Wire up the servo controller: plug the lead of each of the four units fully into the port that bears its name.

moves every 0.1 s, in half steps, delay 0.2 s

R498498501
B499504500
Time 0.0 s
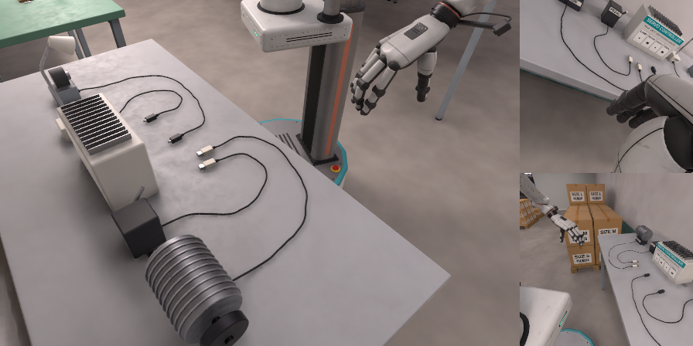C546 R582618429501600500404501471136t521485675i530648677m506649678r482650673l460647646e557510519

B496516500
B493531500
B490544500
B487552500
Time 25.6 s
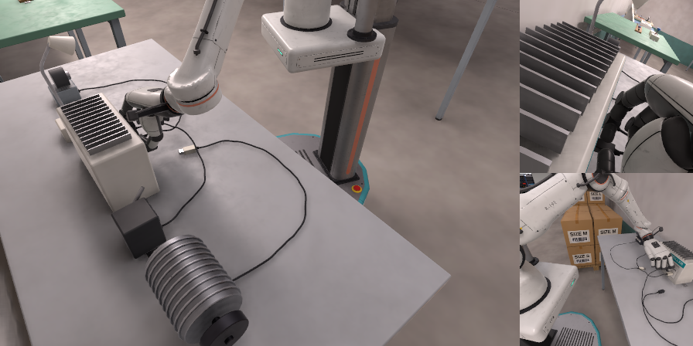C546 R425637413468595501440479578000t524554653i534582656m509564589r485561580l468559573e505527467

R490496475i491484491
R489496474
R487498475
R491502484t506516492i496481489
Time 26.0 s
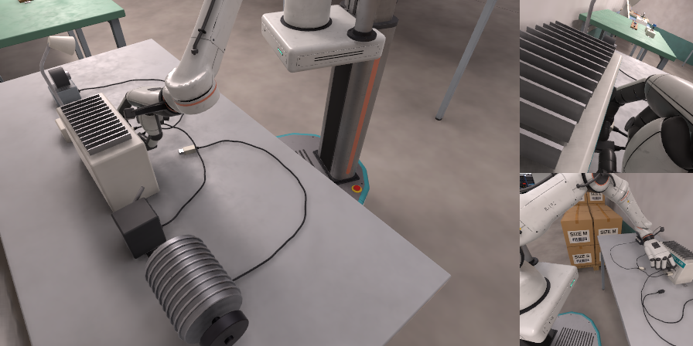C546 R424637413468595500442480579000t521556652i535582656m509564589r486561580l469559573e504528467

hold
hold
hold
hold
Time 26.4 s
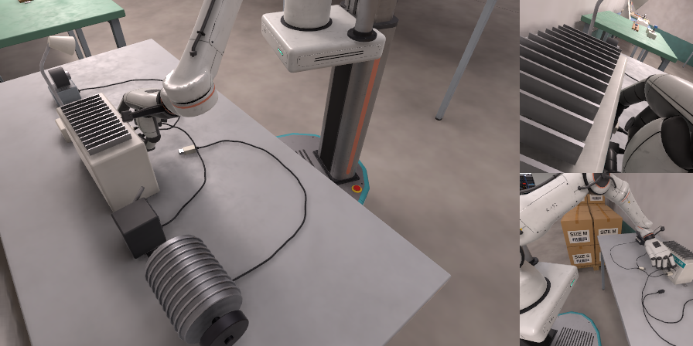C546 R424637412468595501443480580000t523556652i536582657m509564589r486561580l469559573e504529466

hold
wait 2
R490496482503488498500t504513494i492485492m500500499r500501499
R493496486503490498500t504510495i492488493l500500499
R498498494503494498500t504508496i493489494
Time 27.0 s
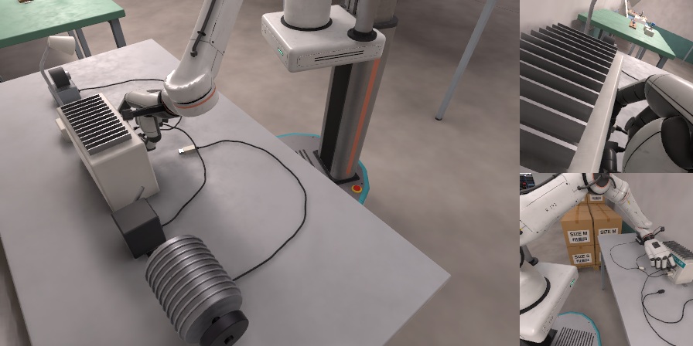C546 R424637413467594500444480581000t522556653i537582656m509564589r486561580l469559573e504529466

R505502507t505507497i499488494
R505502511502498499500t503507497i500489495l501500500
R506500513500500500500t502507497i501490495
Rt501507497i501491496
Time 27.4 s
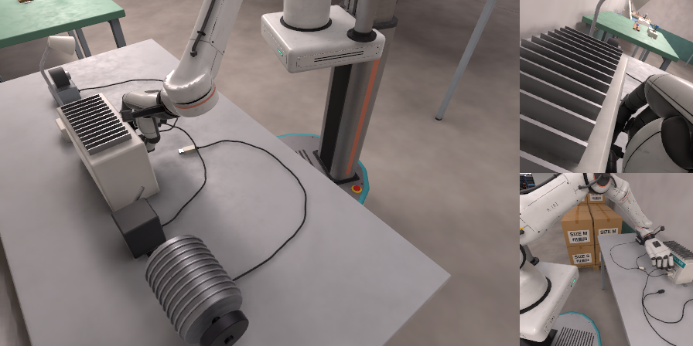C546 R424637411467594500442480579000t523553653i526583656m509564589r486562579l468559572e505528466

Rt501506497
R502498503502500499500
Rt500506498i501492496
hold
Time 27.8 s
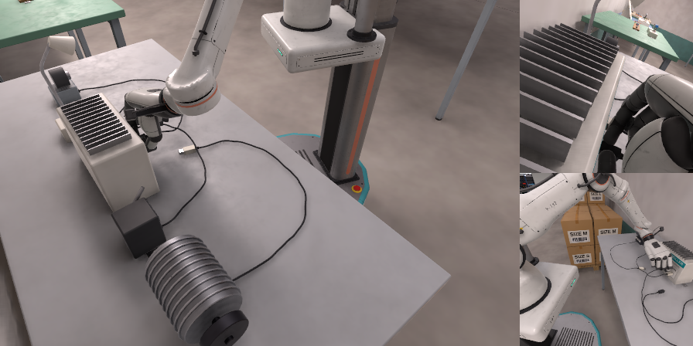C546 R424637413467594500442480579000t522553653i526583656m509564588r486562579l469559572e505527467

R501496502t500508497i502491496m500500501l501500501
R502494499t501511495i502488494
R503494498
R502496499t501512495i502487493
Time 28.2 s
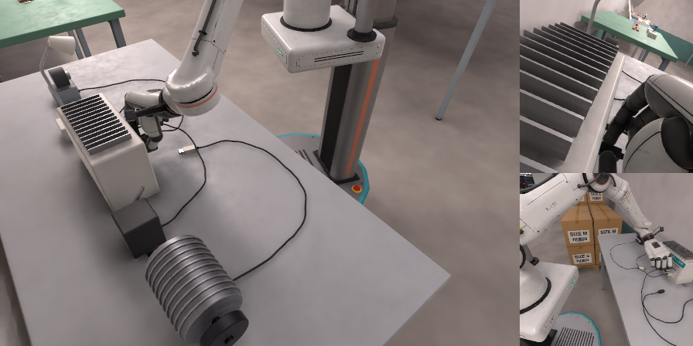C546 R424637413468595501442480579000t521552653i526582657m509564589r486562579l469559572e505527467

R499496498i503487493
R496496498
R496498498
R496498498
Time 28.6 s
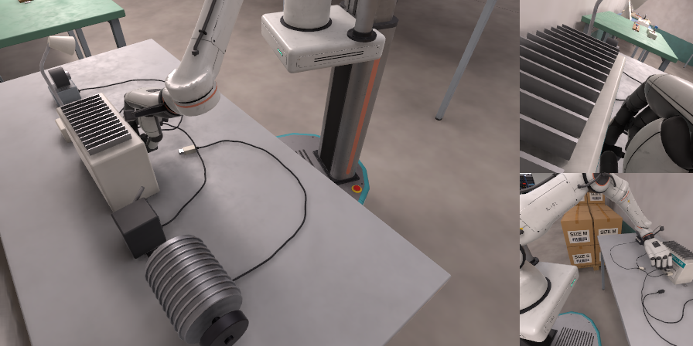C546 R424637412468595501442480579000t520553653i526582657m509564589r486562579l469559572e505528466

R496498498
R495498496498498501500
R495498496
R495498496
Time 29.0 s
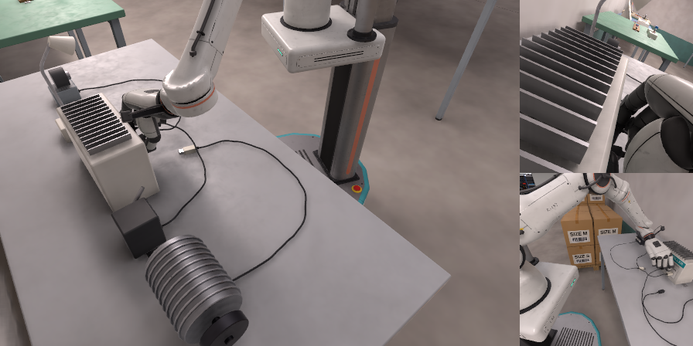C546 R423637411468595501442480579000t518553653i527582657m509564589r486562579l469559572e504529466

hold
hold
hold
hold
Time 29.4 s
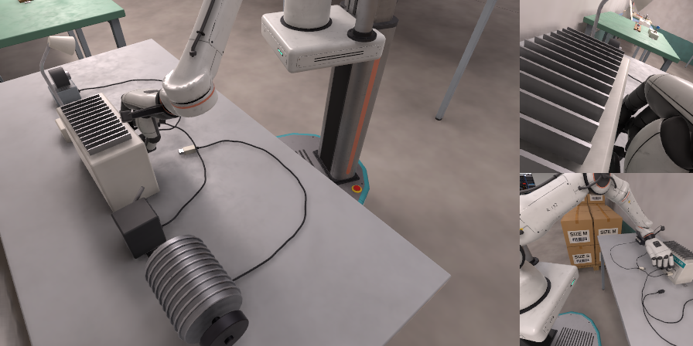C546 R423637411467594500442480579000t517554653i527582657m509564589r486562579l469559572e504529466

hold
R515498507499500498500t504509497i501488494
R533502513497500495500i501489494
R543512514492498491500t504508497
R544522508486498490500i502490494
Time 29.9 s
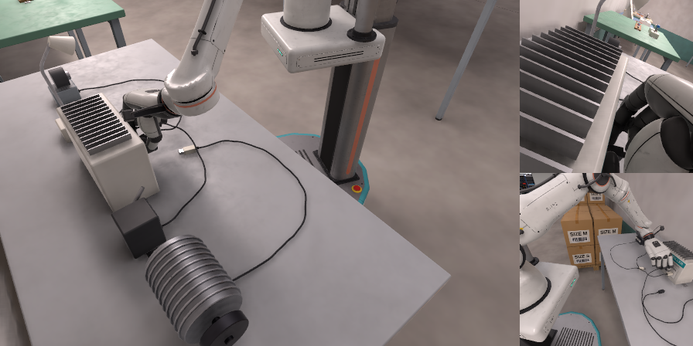C546 R426637411469595499442482579000t518553653i526582657m509564589r486562579l469559572e506526467

R534530503485498489500i502490495
R521536503484498487500t504508497
R509532503489498491500
R503522505495500493500i501491495
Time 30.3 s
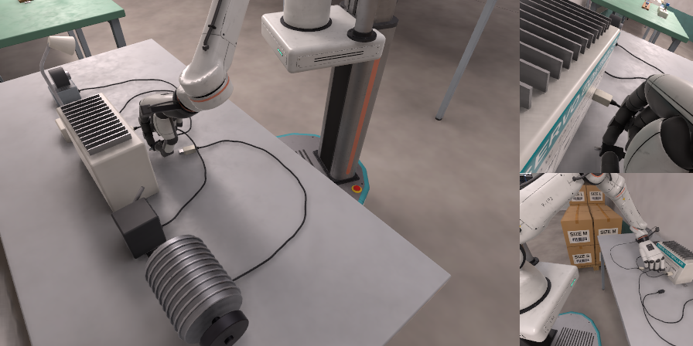C546 R433643411475596489439493579000t518553653i526582657m509564589r486562579l469559572e507522469

R502510503
hold
hold
Rt503506498i502493496
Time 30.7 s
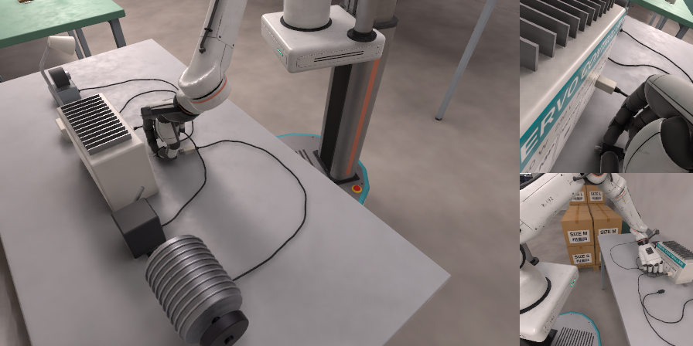C546 R434647411478597485439498579000t518553653i526582657m509564589r486562579l469559572e506522469

Rt501502499i501498499
Rt500499500i500501500
Rt500499500
Rt500498500i499502500
Rt500498500i499502500
Rt501495500i499505500m500499502r500499502l500499502
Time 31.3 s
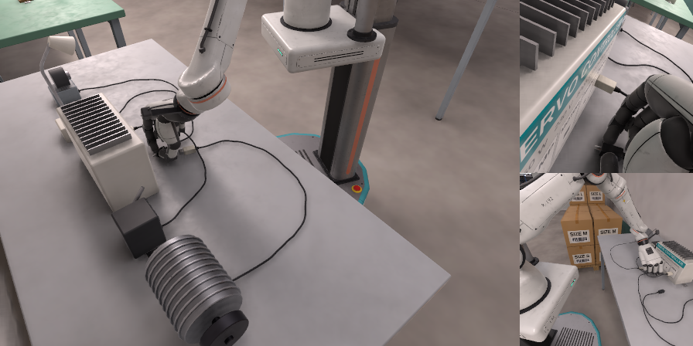C546 R434648411479597486439498579002t518551653i526584657m509564589r486562579l469559572e506522469

Rt503495501m500499508r500500505
Rt505496501m500497510r500498505l501497507
Rm500498510r500497509l501499504
R502498503498498501500m500500503r500498506l501498507
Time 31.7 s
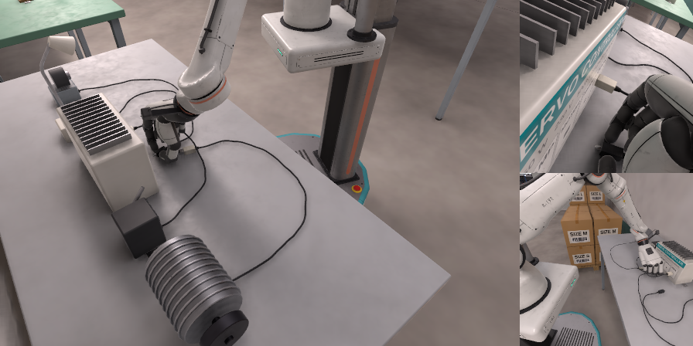C546 R434648411479597486439498579008t521546654i525588657m509562597r486561584l469558575e506522469

R505498507498494501500m500500503r500500505l501499506
R508496512500490500500t501500500m500500503r500500503
R509496516500488500500m500500503
R509496513500488500500i500499499m500501503r500499502l500500501
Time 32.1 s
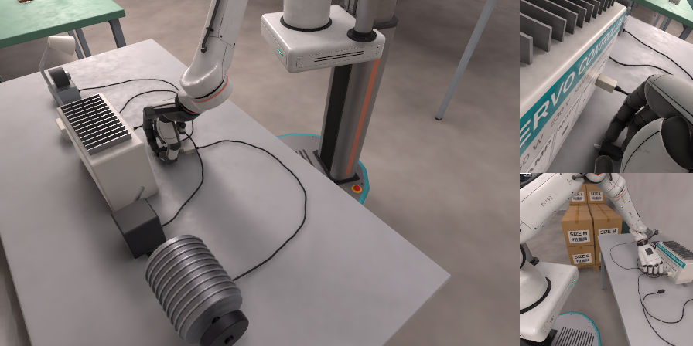C546 R435648412479597485436498577009t524545654i525589657m509561602r486559591l470556583e507520471

R508500512500492500500r500499502
R505500507500496500500m500501502
R503500505500498500500
hold
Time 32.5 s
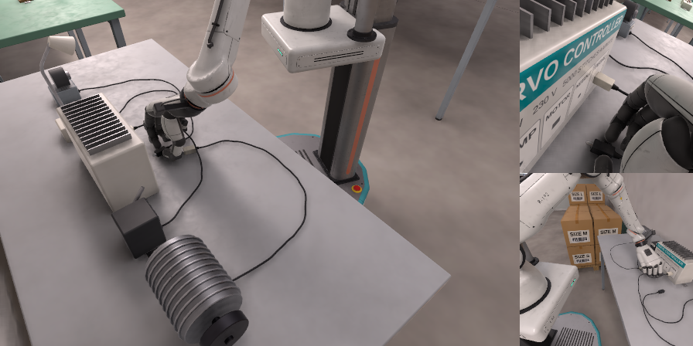C546 R436648414480597483431498572009t524545654i525588656m509561605r486557593l469556584e507517472

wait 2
Rt500504501i501496501
hold
Rt500504500i501495500
Rt500503500i500494500
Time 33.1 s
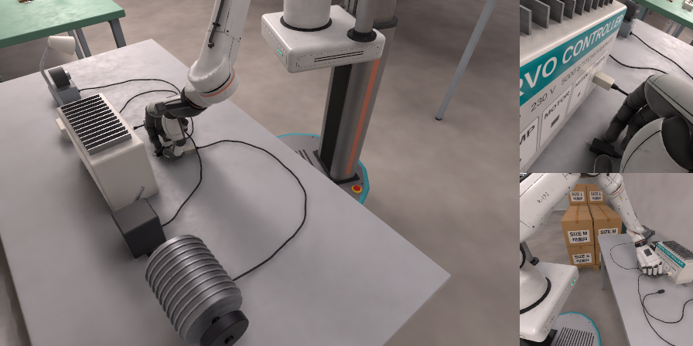C546 R436648414480597483431498572008t525546654i525587656m509562605r486557593l469556584e508517472

Rt500503500
Rt500498500i500499500
Rt500504498i501495497m500500499r500500499l501500499
Rt501508496i502491495m500499495r500500496l501501496
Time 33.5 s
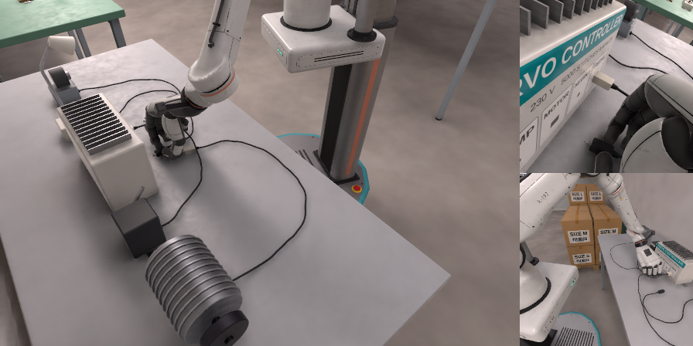C546 R437648414480597483431498572001t525549655i526582657m509562605r486557593l469556584e508517472

Rt501511496i502489495
Rt501509497i501491496m500500495r500500496l501501496
R501490502501502502500t500505499i500495498m500500495r500500496l501501497
R501480502503504505500t500504499r500500496l501501497
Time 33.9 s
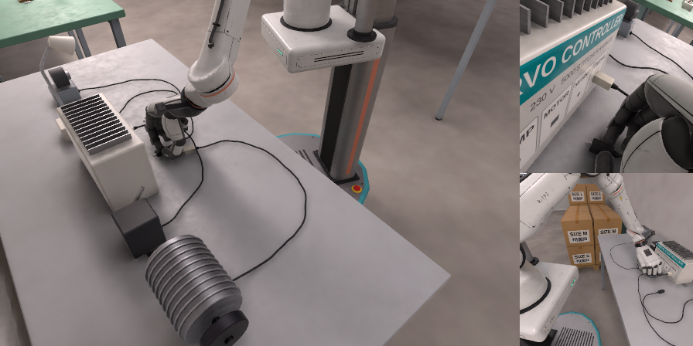C546 R437648414480597483431498572000t525550654i526580656m509561601r486557590l470556581e508517472

R503464501508508509500m500500496r500501496l500501497
R504448502512512511500t501506498m500500496r500501496l500501497
R502450511512514511500m500500496r499501496l500501497
R497468521512512511500i501493497m500501496r499501496l500501497
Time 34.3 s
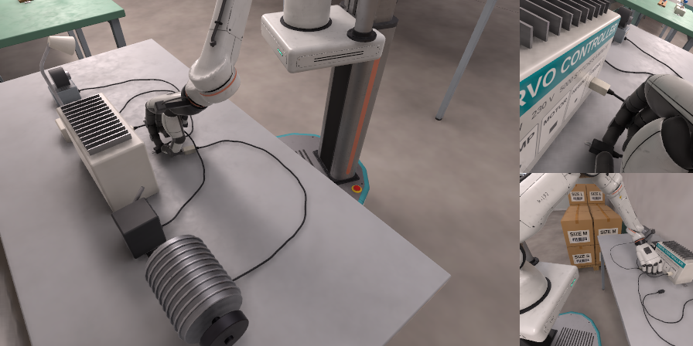C546 R437643414476596488434492575000t524550654i526580657m509561595r486558585l470558577e509517472

R492488527510510510500t501508497i502492496m500501497l500501497
R491498526508508509500t501509497i502491496m500502498r500502498
R494498519t501508497i501492496m500502498
R500498510502502503500t501506498i501493497r500502499
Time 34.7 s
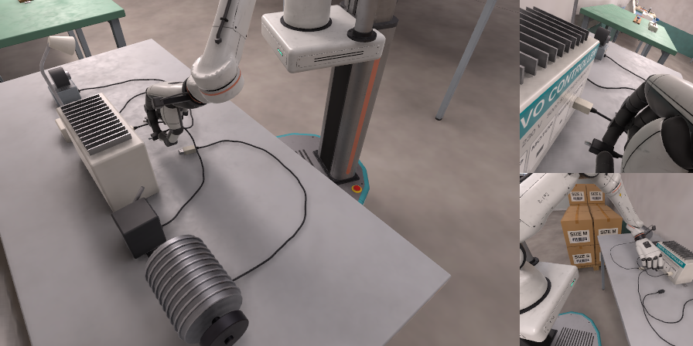C546 R435637419468595498441482579000t524550654i526580657m509562590r486559581l469559573e510518470

R501498504t501504498i501495497r499502499
hold
hold
R492498496t500505498
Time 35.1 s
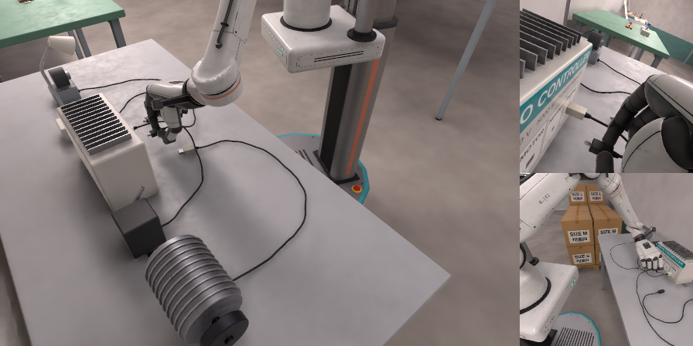C546 R435637421466594500443479579001t524550655i526580657m509564589r486561580l469559572e510519470

R481498486
R472500480
R469498480500498500500
R474498484t501506498i501494497
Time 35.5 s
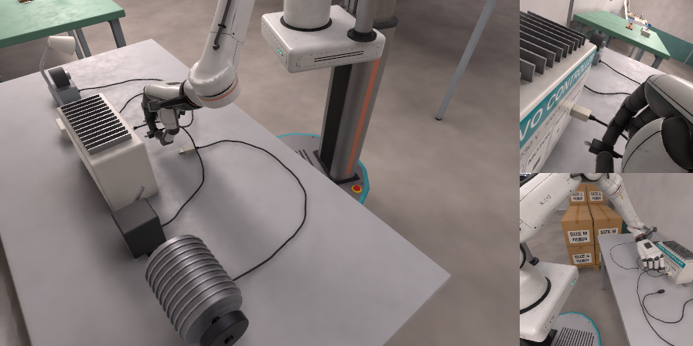C546 R432637418466594501443479579001t524550654i526580657m509564589r485561579l469559572e508522469

R481498486t501507497i501493497
R486498490t501506498i501494498
R490496492t501505498i501495498
R493496497
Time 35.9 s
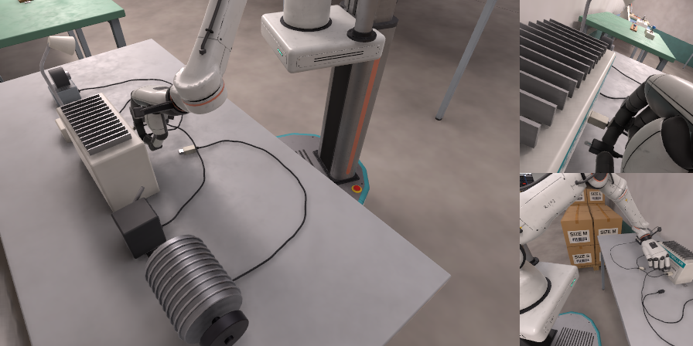C546 R427637415467594501442479579001t524550654i526580657m509564589r485561579l469559572e506525467

R496498498i501494497
R496498498t501507497i501493496
Rt501508497i501492496
Rt502509497i502491496
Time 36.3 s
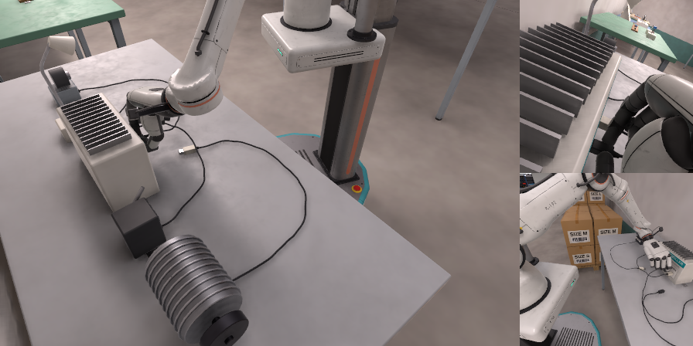C546 R425637414467594501442479579001t524550654i526580657m509564589r485561579l469559572e505526467

Rt502510496i502490495
Rt503513495i503487493m500500501
Rt503519491i503481489r500500501l500500501
Rt504521490i504480488r500499500
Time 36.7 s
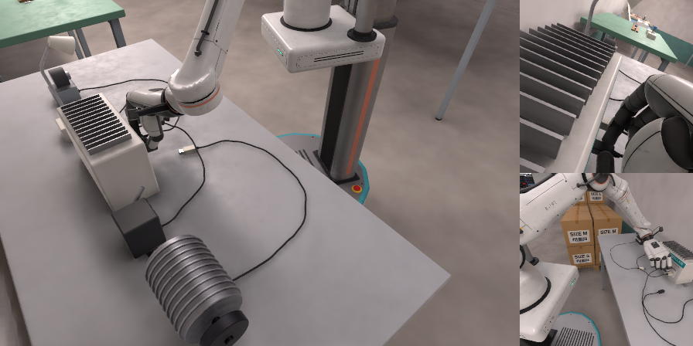C546 R425637414466594500442479579000t524551654i526580657m509564589r485561579l469559572e505526467

R498498497i502478487
R495498493m500500499r500500499l501500500
R497500495
R493498493i504478486r500501499
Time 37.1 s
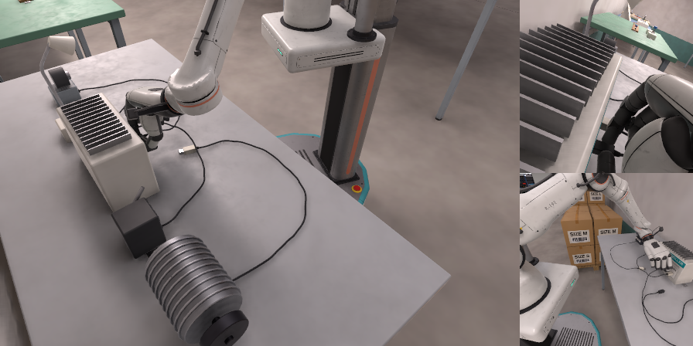C546 R425637413466594501443479579000t523552654i526581658m509564590r485560580l468559573e505527467

R493498490
R490498490
R489498488
R489496488
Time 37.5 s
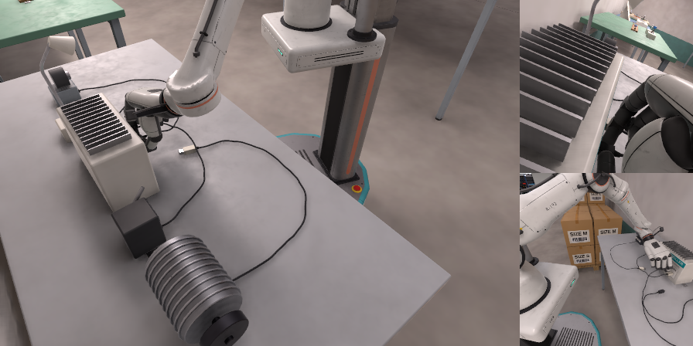C546 R424637413466594501443479579000t523552654i526581658m509564589r486561580l469560573e505528467

R492498491
hold
hold
R498498497t503510495i502488494
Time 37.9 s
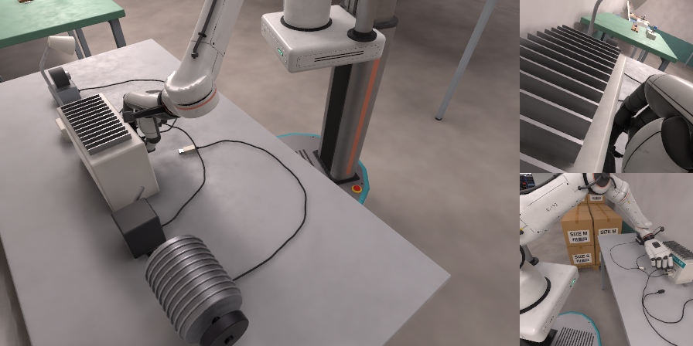C546 R423637412466594501443479579000t523552654i526581658m509564589r486561580l469560573e504529466

R501498502t500501500i500499500
Rt500499500i500501500
R502496503t500498500i500502500
R512482507t500498500i500502500
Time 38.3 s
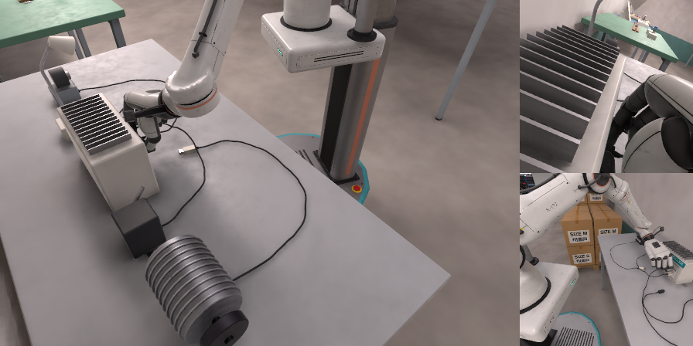C546 R423637412466594500443479579001t523551655i526582658m509564589r486561580l469560573e505528466

R527466511499502498500t500497500i500502500
R557464509495508496500t501494500i499507499m500498506r500497504l501498503
R585474507490516492500t501496500i499506499m500497510r500496505l500498504
R600490504487522492500i499504499m500497511r500497510l501497508
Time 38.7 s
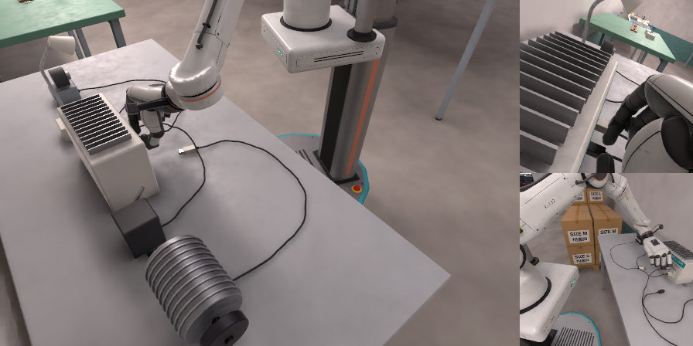C546 R427633413467594500443480580005t523548655i526584658m509564589r486561580l469559573e506524468

R600506501487522492500m499500509l500499505
R587526503489520491500t501500500i500499500m499501506r500500506
R568540504489520491500m500500503r500500503l501500502
R542540505492514491500m500500503r500500503l501500502
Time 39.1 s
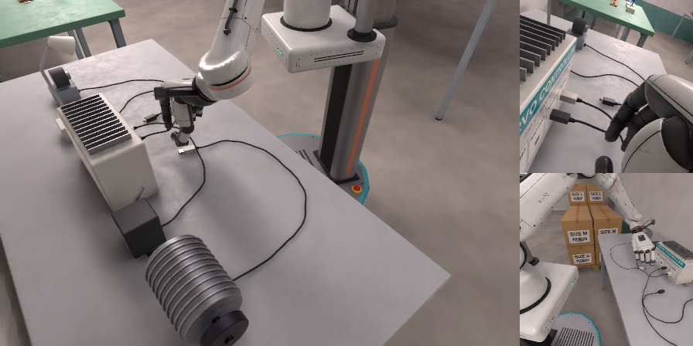C546 R448632413471596495455491589010t524545655i525590657m509561602r486557590l469556580e514518469

R523532506494510495500l501500502
R509518503r500500502l500500502
R504506502
Rm500501500l501499502
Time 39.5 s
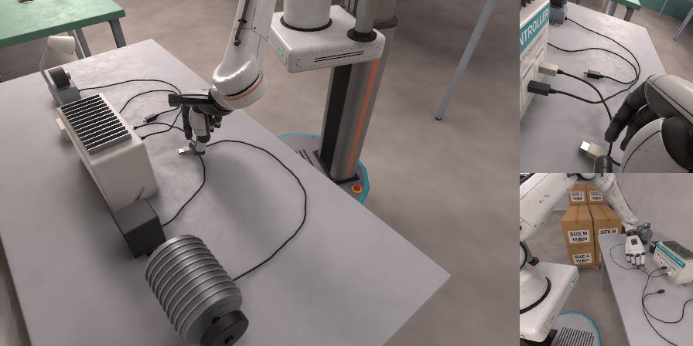C546 R457640413474596492463498593009t524545655i525589657m509561605r486557593l469556582e516519468

hold
R499500503499498498500t500498500i500501499
R489504505499488498500
R480510506502478499500
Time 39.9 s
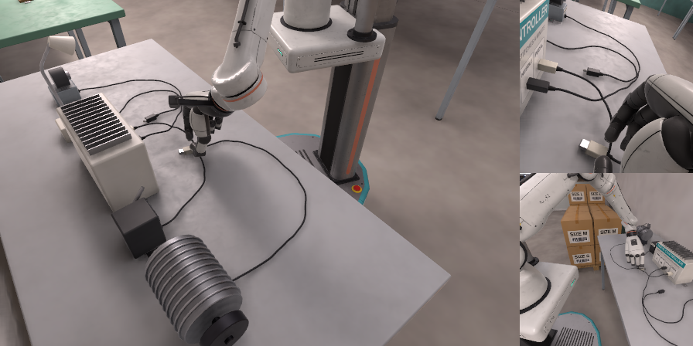C546 R457641413475596492463498593010t524544655i525589657m509562605r486557594l470555584e515519468

R478514507500478500500
R483518507500482500500
R493520507500492500500
R503520505498502501500
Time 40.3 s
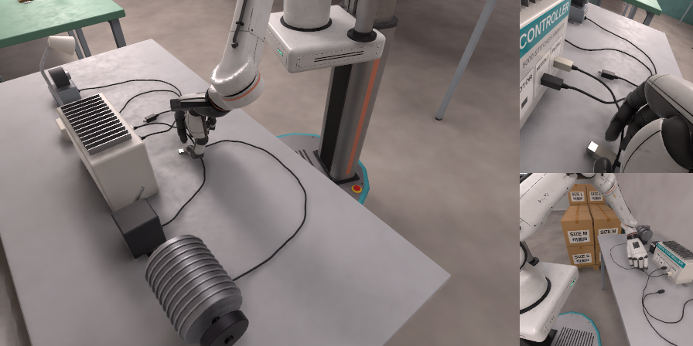C546 R453644413477597489451498587012t524543655i525590656m509562605r486557594l470555584e515518469

R511514505498514501500
R515506507500522500500
R513502505500520500500
R511498505500516500500
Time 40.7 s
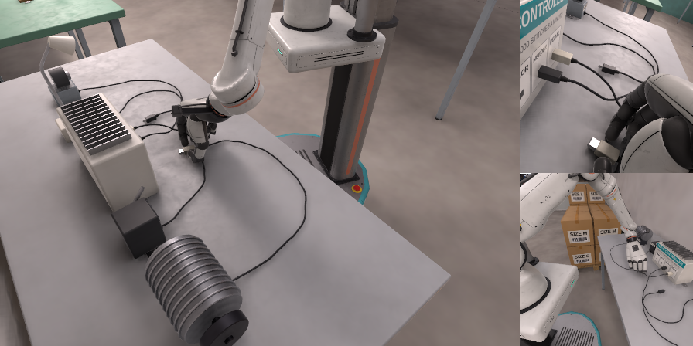C546 R454648415476597490457498590012t524543655i525590656m509562605r486557594l470555584e514521467

hold
R502500503
Ri499501500
hold
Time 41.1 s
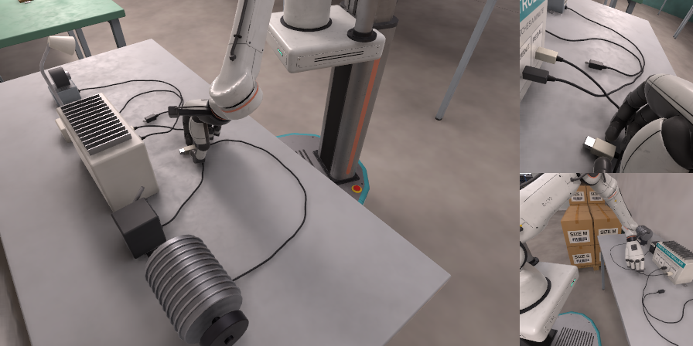C546 R455648415475597492463498593012t524543654i525590656m509562605r486557594l470555584e514522466

Rt500503500i500498500
Rt500505500i501495500
hold
Ri501495500
Rt500502500i500495500
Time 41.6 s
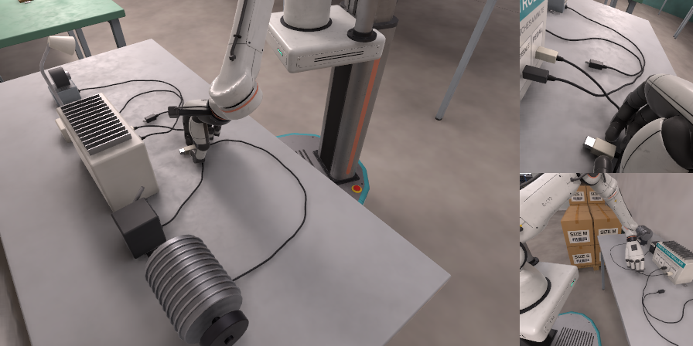C546 R455648415476597492463498593009t525545654i525589656m509562605r486557594l470555584e514522466

Ri500495500
Rt500503500i500499500
Rt500502499i501496498m500500499r500500499l500500499
Rt500506497i501492496m500500496r500500496l500500497
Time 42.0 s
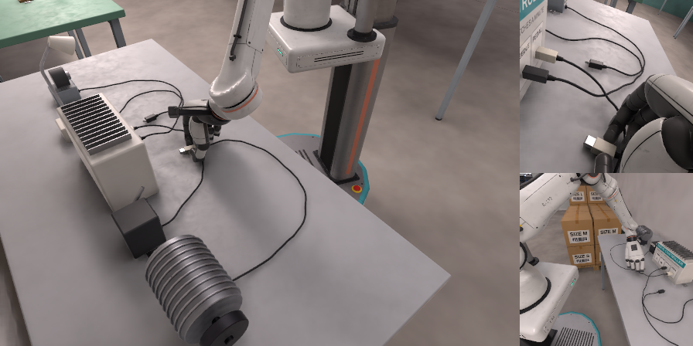C546 R455648415476597492463498593004t525548655i526584657m509562605r486557594l470555584e514522466

Rt501510496i502489495m500500495l501500496
R501494502m500500495r500500496l501501496
R499482503m500500496r500500496l501501496
R498468501500498500500i501490495m500500496r500500496
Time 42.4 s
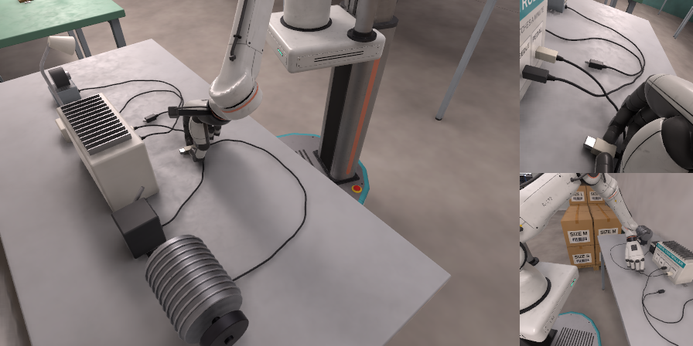C546 R455648415476597492463498593002t524549654i526582656m509562601r486557591l470555581e514522466

R487458495504492499500t501510496m500500496r500501496l501501497
R473456489507486500500m500500496r500501496l500501497
R460466484507486500500m500500496r500501496l500501497
R455480484506488498500m500500496r500501496l500501497
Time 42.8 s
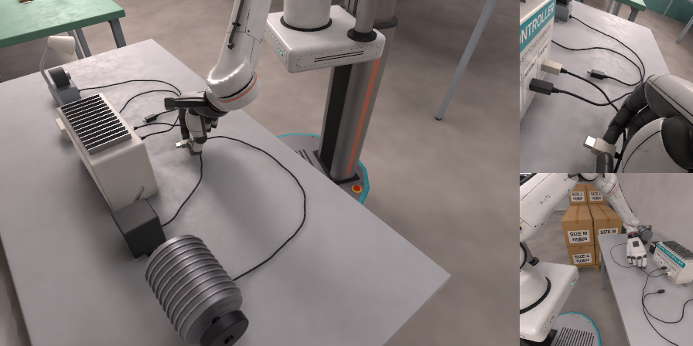C546 R452640414476597493458496591002t524549654i526582656m509562595r486558585l470557576e514519468

R461490486504492499500m500501496r499501497l500501497
R472494490501494502500
R487496495m500502498r499502498l500501499
hold
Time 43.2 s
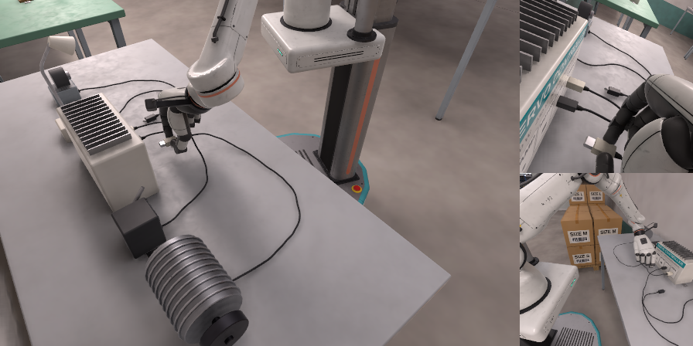C546 R445637411478597495452493588002t524549654i526582656m509563590r486558581l469558573e511521468

hold
R491496494500498500500
R480498485502496499500
R471498479502494499500
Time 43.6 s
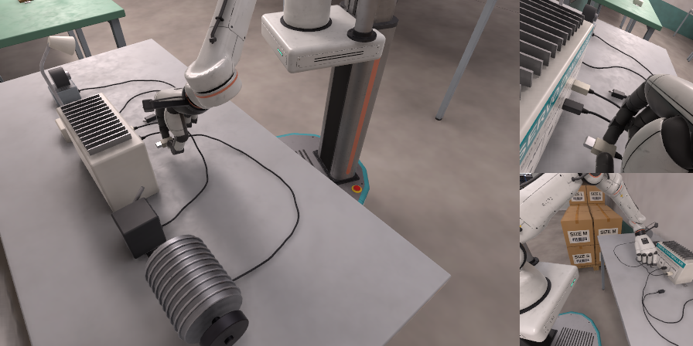C546 R443637409477597495451493587003t524549654i526582656m509564589r485560580l469559572e510523467

R469498480500494500500
R473496482
R481498486
R488498489
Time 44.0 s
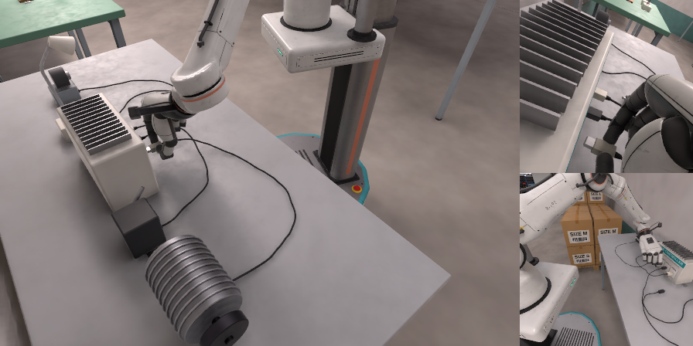C546 R437637405478598495448492585003t524549654i526582656m509564589r485560580l469559572e508527466

R490498492
R492498496
R494498499
R497496499
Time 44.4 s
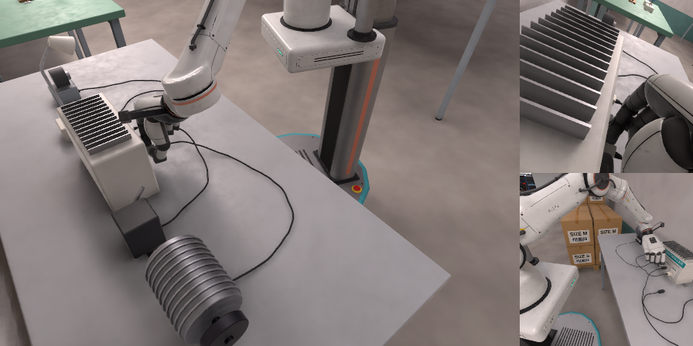C546 R434637403478598495448493585003t524549654i526582656m509564589r485560580l469559572e506531464

hold
hold
Rt502512495i502487494r500501499
Rt503519491i504481490m500499501r500501500
R496498498t503520490i504480489
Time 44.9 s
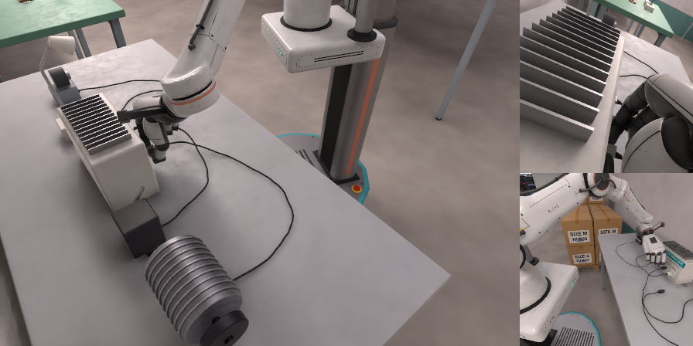C546 R433637402478597495448493585003t524549654i526582656m509564589r486560580l469559572e506531464

R495498496t503520490i503479488r500501500
R493498493m500500499r500501499
R492498491
hold
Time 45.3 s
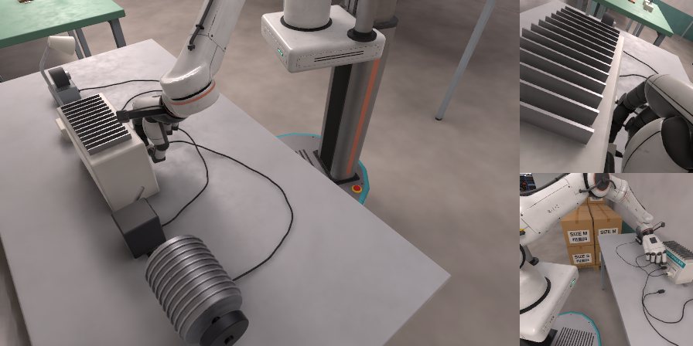C546 R433637403478597495449493585001t524551654i529582657m509563590r486561580l469559572e506531464

hold
R494498492
hold
Rt505519491
hold
R494496495
R492496496
R492496496
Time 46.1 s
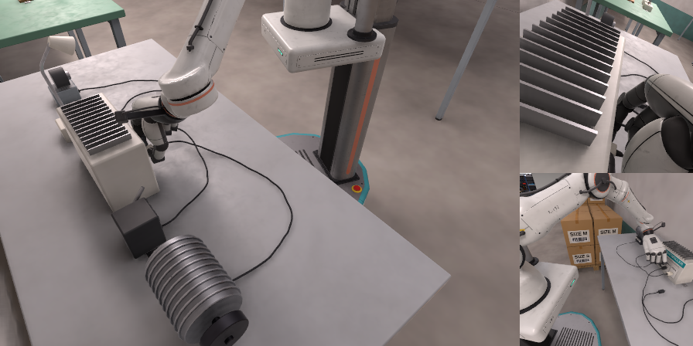C546 R433637402478597495449493586001t523551654i530583657m509564589r486561580l469559572e506532464

hold
hold
R492496496503496501500t506519491i500478487
R491494497504496502500
R491494497
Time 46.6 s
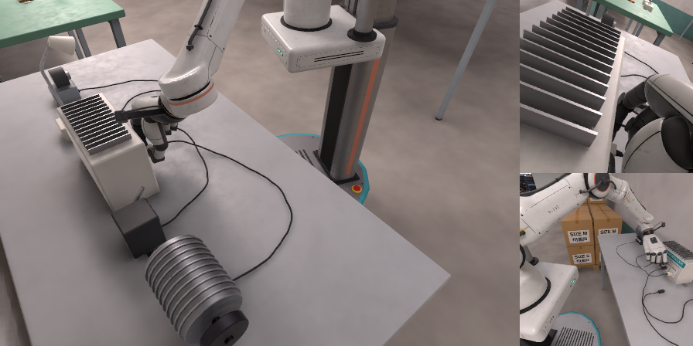C546 R433637402478597495449493585001t523551654i530582657m509564589r486561580l469559572e505532464

R491496497
hold
Rt508519491
R492496498
